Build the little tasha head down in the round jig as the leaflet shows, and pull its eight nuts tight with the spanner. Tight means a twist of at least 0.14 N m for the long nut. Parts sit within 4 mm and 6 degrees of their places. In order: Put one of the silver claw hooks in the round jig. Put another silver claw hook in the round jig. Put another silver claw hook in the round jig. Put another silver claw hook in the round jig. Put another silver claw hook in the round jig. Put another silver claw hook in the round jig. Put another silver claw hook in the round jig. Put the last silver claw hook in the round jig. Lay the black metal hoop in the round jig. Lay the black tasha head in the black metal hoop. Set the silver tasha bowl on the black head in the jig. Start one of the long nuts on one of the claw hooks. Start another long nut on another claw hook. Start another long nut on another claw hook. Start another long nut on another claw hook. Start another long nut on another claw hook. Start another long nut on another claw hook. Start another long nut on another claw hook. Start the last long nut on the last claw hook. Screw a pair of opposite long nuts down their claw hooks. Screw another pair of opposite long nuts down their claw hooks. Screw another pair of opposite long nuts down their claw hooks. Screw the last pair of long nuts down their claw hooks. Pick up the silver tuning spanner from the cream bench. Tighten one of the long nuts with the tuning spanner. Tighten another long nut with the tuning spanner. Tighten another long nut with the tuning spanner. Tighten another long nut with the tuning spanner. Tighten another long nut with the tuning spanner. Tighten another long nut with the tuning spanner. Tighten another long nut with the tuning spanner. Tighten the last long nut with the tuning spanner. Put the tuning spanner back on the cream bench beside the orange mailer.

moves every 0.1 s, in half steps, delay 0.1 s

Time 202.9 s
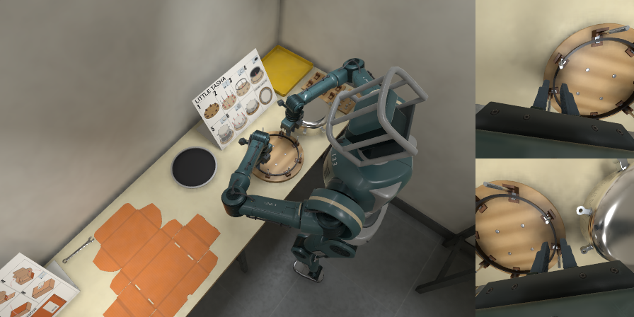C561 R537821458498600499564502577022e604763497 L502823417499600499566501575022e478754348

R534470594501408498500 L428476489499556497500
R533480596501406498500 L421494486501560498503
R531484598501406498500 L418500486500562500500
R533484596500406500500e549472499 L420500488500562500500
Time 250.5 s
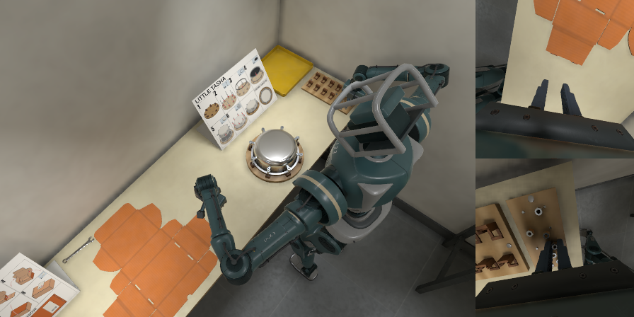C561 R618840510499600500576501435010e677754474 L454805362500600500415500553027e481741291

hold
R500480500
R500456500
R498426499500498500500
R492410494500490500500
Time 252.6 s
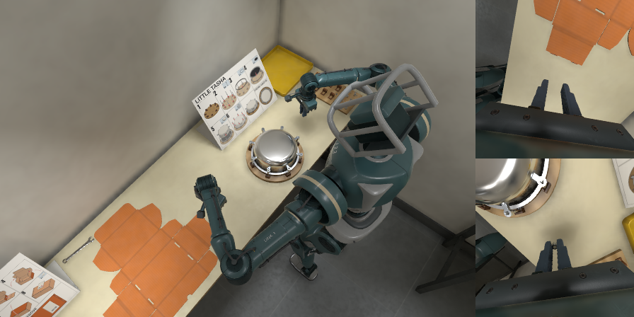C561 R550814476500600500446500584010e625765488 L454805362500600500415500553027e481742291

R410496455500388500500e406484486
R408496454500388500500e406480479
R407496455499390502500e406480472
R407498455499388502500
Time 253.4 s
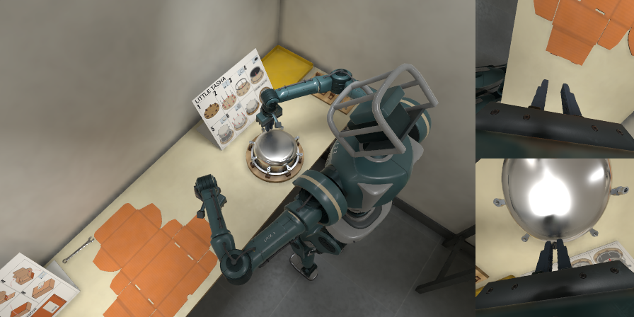C561 R509812455500600500425500434010e583759475 L454805362500600500415500553027e481741291

R424506462501406503500
R439514472501426503500
R464524486499458502500
R488530497500484500500
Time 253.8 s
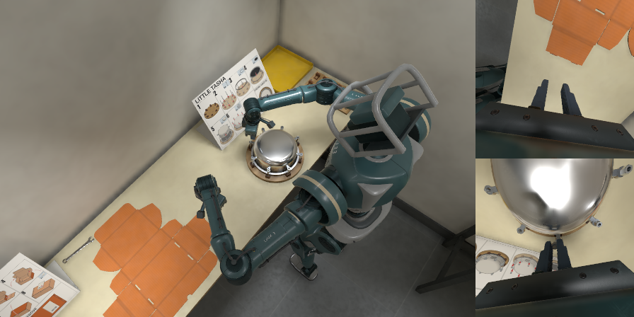C561 R492814447500600501486500401010e567756460 L454805362500600500415500553027e481741291

R499522502
hold
hold
hold
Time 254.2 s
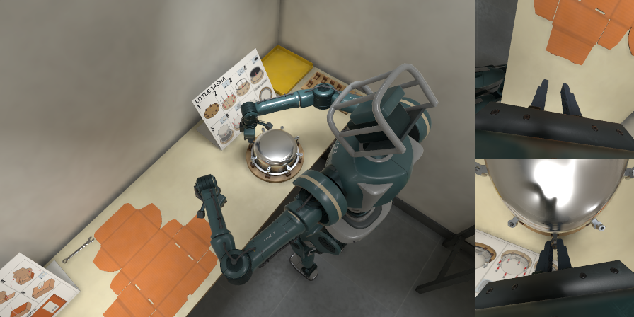C561 R491818446500600501493501400010e566758457 L454805362500600500415500553027e481741291

R500508500
R500514500
R500516500
R500514500499508502500
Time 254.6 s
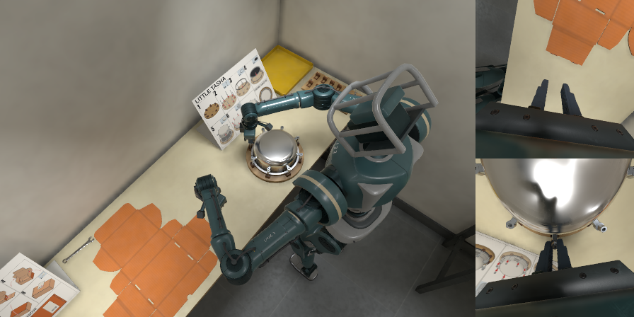C561 R491820446500600501493501400010e566759457 L454805362500600500415500553027e481741291

R500508500499550502500e503504502
R503506499498594499500e500502500
R501506498498614499500
R501506498498618499500
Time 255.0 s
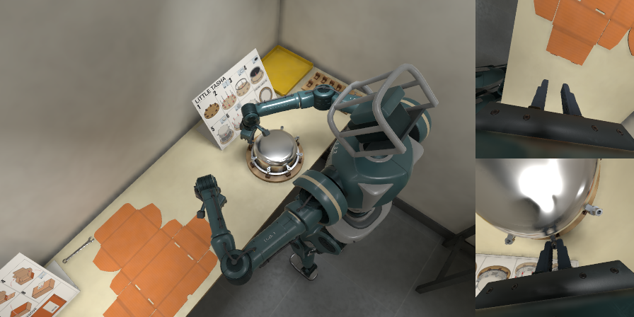C561 R491820446499600500448499415010e566759457 L454805362500600500415500553027e481741291

R501506498500618500500
R501506498500618500500
R500506500498618499500e498504496
R500506500498616499500
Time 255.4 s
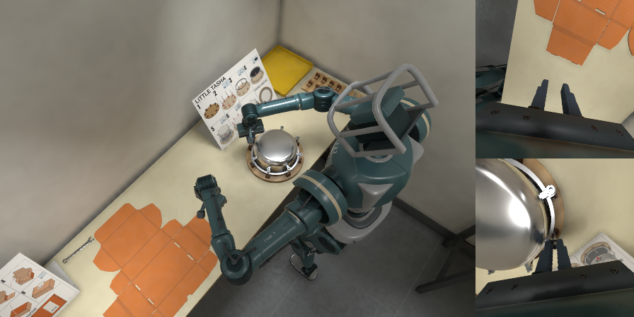C561 R491820446498600500401499487010e566761457 L454805362500600500415500553027e481741291

R500506500498616499500
R500506500498618499500
R500506500498618499500
R500506500500620500500
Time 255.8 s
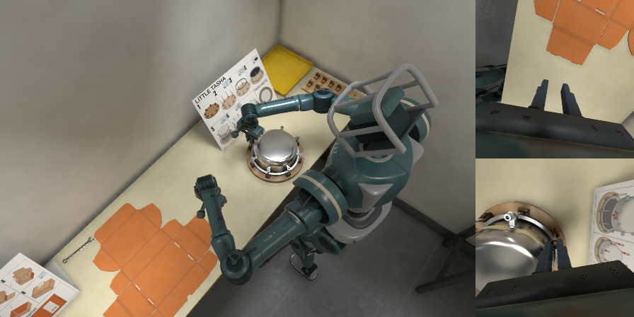C561 R490820446499600500427499569010e566763455 L454805362500600500415500553027e481742291

R500504500500618500500e498506496
R500504500498618499500
R500504500498616499500
R500504500500618500500
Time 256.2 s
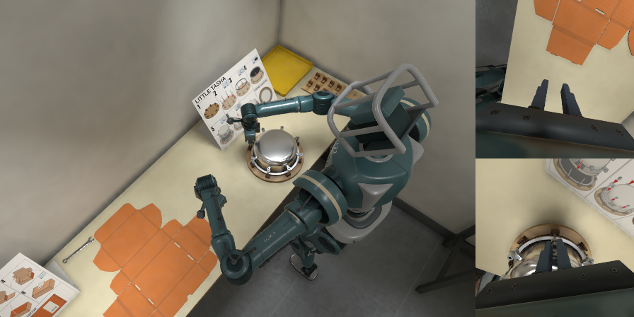C561 R490820446500600500507500600010e566764454 L454805362500600500415500553027e481741291

R500504500500620500500e502508497
R500504500499618502500
R501504503499616502500
R502504501500618500500
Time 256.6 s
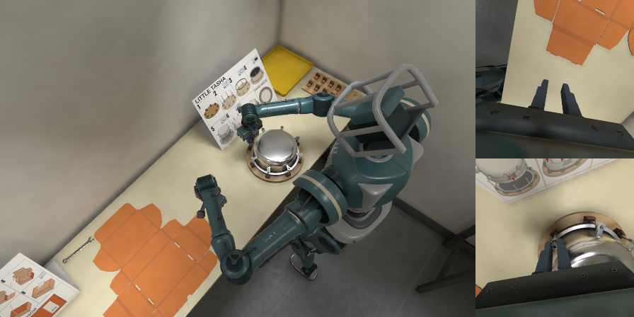C561 R490821446499600500582500557010e566766453 L454805362500600500415500553027e481741291

R502504501500620500500
R502502501500618500500e502510497
R502502501499618502500
R502502501500618500500
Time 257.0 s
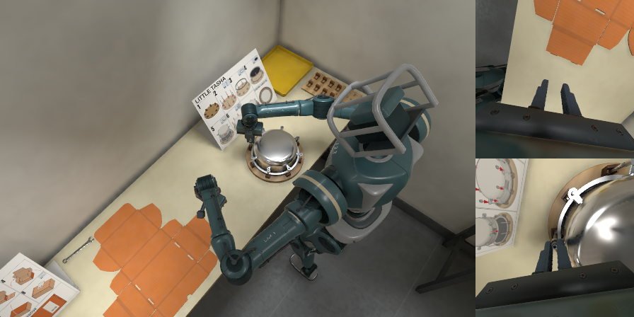C561 R491821446499600500596501471010e566769452 L454805362500600500415500553027e481742291

R502502501500618500500
R500502500500608500500e499510490
R500502500500566500500
R500502500500524500500
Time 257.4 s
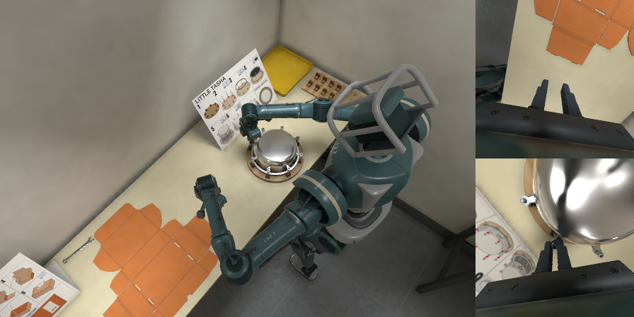C561 R491821446500600500545500411010e566772450 L454805362500600500415500553027e481742291

hold
hold
R500502500500498500510
R500502500500498500508
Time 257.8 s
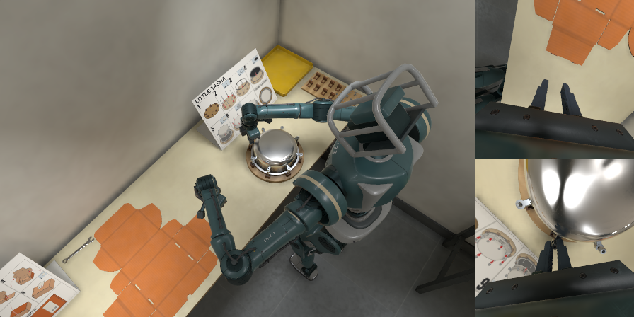C561 R491821446500600500540500408010e566772450 L454805362500600500415500553027e481741291

hold
hold
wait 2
R500478500
R506458502
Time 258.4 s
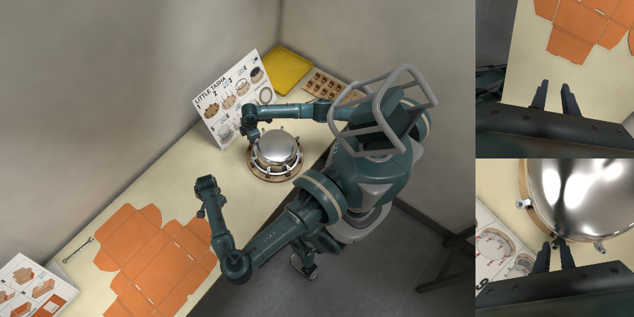C561 R491820446500600500541500409018e566772450 L454805362500600500415500553027e481741291

R531462515500496500500
R561476531500490500500e552522559
R590490545500488500500e577534572
R607498552498486499500e594538572
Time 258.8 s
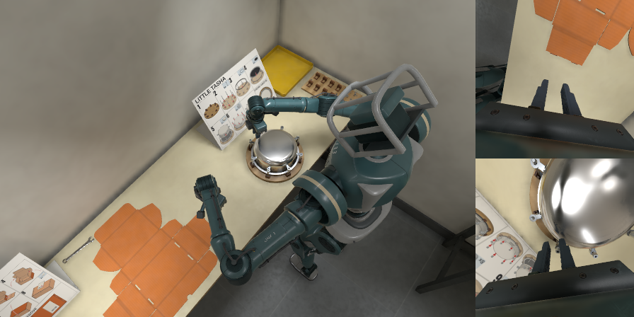C561 R500813451499600501545501411018e572773457 L454805362500600500415500553027e481742291

R615502554498484499500e601534565
R616502553499482497500e605526555
R615502554499482497500e607516549
R615502554499484497500e615494554
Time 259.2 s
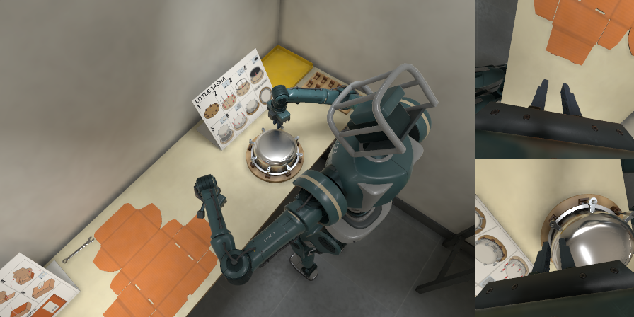C561 R525813463499600500555501417018e594781472 L454805362500600500415500553027e481741291

R617502556499484497500e623468560
R615504554498482499500e623464546
R615508554498484499500e625476525
R613514553498484499500e620480510
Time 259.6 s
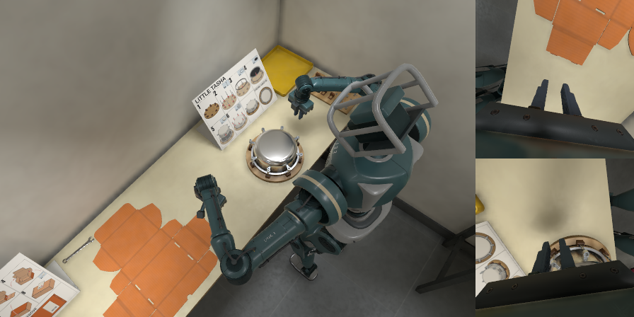C561 R550814476499600500565501424018e620776483 L454805362500600500415500553027e481741291

R613518553499484497500
R612516555500484500500
R611516554500484500500
R613518553498484499500
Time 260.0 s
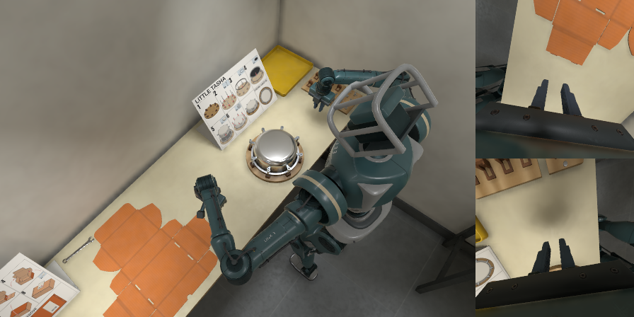C561 R575817488499600500574501433018e647771484 L454805362500600500415500553027e481742291

R612518552498484499500
R611518554501484498500
R604522552501484498500
R596530547500486500500
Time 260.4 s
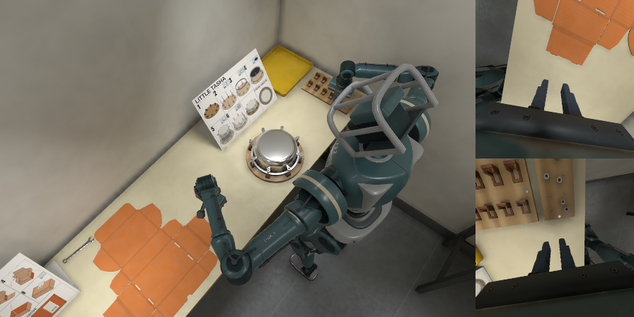C561 R599821500499600500582501443018e669761478 L454805362500600500415500553027e481742291

R571546535500490500500
R545558523500494500500
R521552512
R507538504
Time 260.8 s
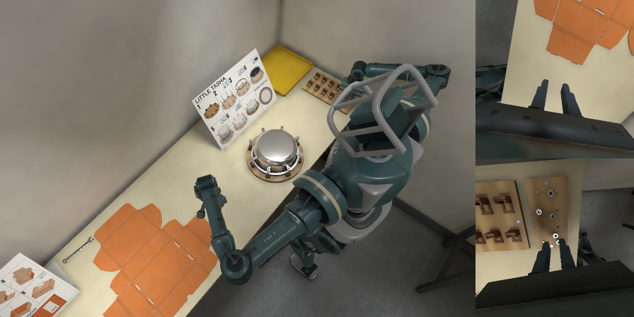C561 R613832507499600500586501448018e677755473 L454805362500600500415500553027e481742291

R500522500
hold
R500500500
hold
R502502501
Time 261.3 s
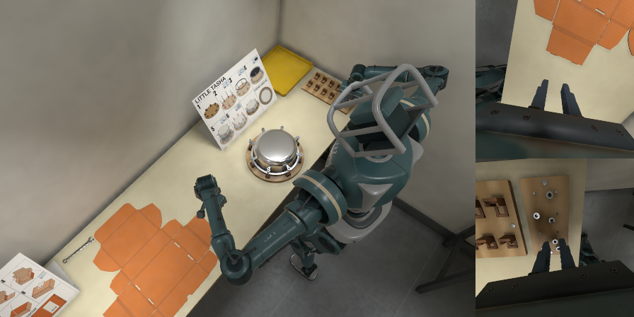C561 R614836507499600500586501448018e677756473 L454805362500600500415500553027e481742291

R502514501
R503524502498498499500
R503518502
R500506500500500500482
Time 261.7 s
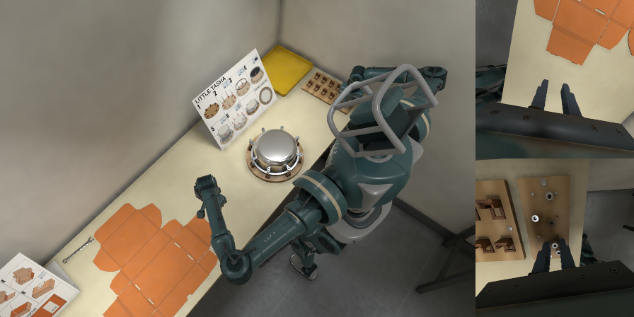C561 R614839508500600499586500449018e676758473 L454805362500600500415500553027e481742291

hold
hold
hold
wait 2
R500480500
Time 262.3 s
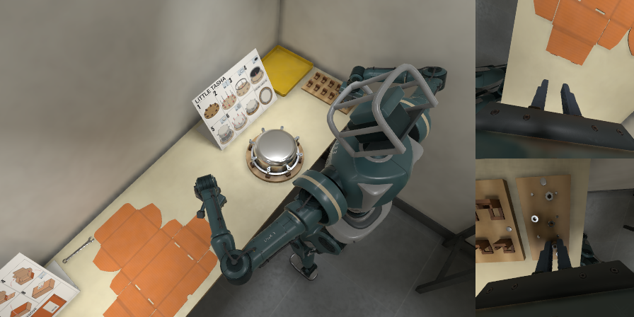C561 R614840508500600500586500449010e676758473 L454805362500600500415500553027e481742291

R500454500
R499426497500498500500
R494410494500488500500
R479420477500458500500
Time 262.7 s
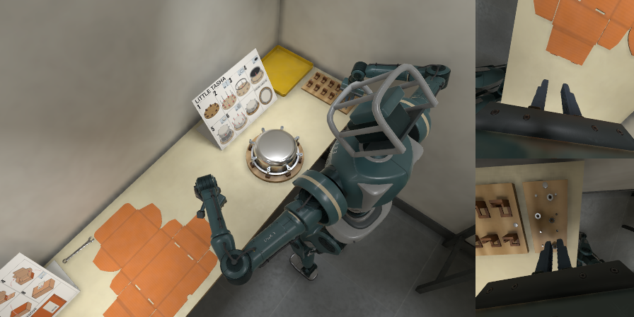C561 R614830507499600500586500449010e678754473 L454805362500600500415500553027e481742291

R465442458498426499500
R454466446498402499500
R447486439498392499500
R444496436500388500500
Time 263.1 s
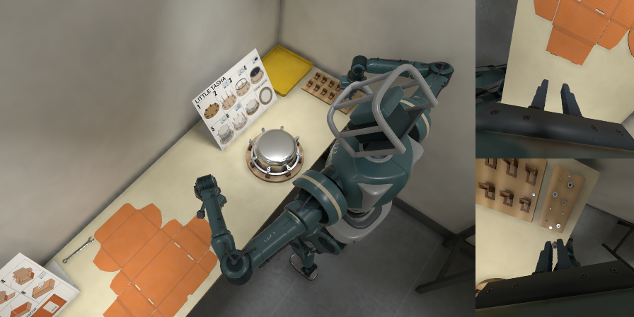C561 R607816499500600500600500498010e678752473 L454805362500600500415500553027e481742291

R445498438500386500500
R447496439499388502500e461526520
R447496436497386501500
R445496438500386500500
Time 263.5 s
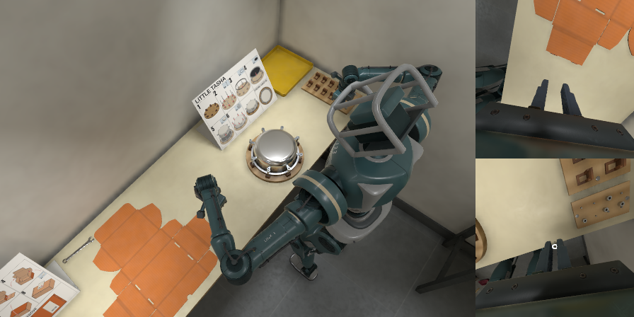C561 R595815485500600500566500575010e670759477 L454805362500600500415500553027e481742291

R445496438500386500500
R445496438500388500500
R447496436500386500500
R447496439500388500500
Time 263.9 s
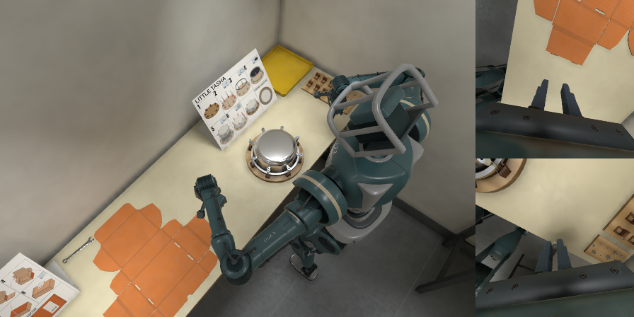C561 R583814471500600500485500599010e658767482 L454805362500600500415500553027e481742291

R445496438498388499500
R445496438498386499500e416512514
R445496438499386502500e416504511
R445494438499388502500e414494510
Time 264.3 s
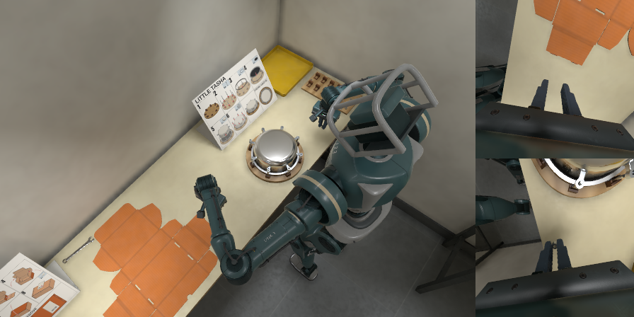C561 R571813457500600500415500552010e640772485 L454805362500600500415500553027e481741291

R447496436500386500500e408482509
R445496438500386500500e408484501
R445498438499388502500e411488494
R447498439499388502500e413490486
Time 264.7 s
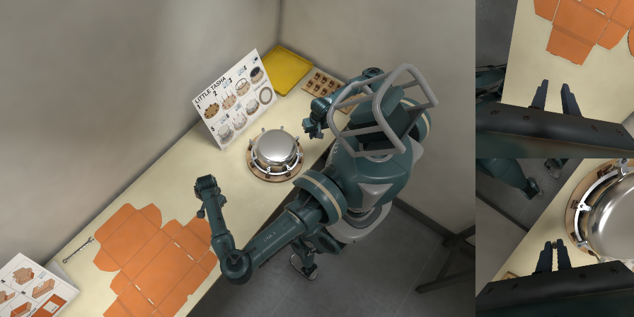C561 R559812443500600501405500468010e619769486 L454805362500600500415500553027e481741291

R447498439500388500500
R447500436500388500500
R445500438500386500500
R445500438500386500500
